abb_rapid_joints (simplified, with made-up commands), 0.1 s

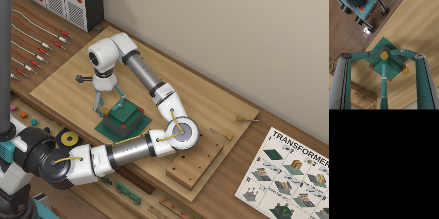R joints 121 44 -79 119 -69 103 -113, 421 -107 938, 0 0 -100, 98 20 0, 44, tips 0 -28 200, 25 14 199, -24 14 199. Torso joints 164. Base. Camera -334 -824 2343, 51 31 -80, 60 -80 6
MoveAbsJ [120.9,44.0,-79.0,118.7,-69.0,103.5,-113.0], v10, fine, tool0;
g_MoveTo 43.6;
Set_thumb [0.0,-28.2,199.6];
Set_index [24.8,14.2,199.4];
Set_middle [-24.2,13.7,199.2];
Set_torso [164.4];
Set_base [0.0,0.0,0.0];

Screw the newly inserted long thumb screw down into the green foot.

MoveAbsJ [119.6,44.1,-78.8,119.2,-70.0,103.1,-142.3], v60, fine, tool0;
g_MoveTo 43.7;
Set_index [24.8,14.3,199.3];
Set_middle [-24.8,14.0,199.3];
Set_base [0.1,0.0,0.0];
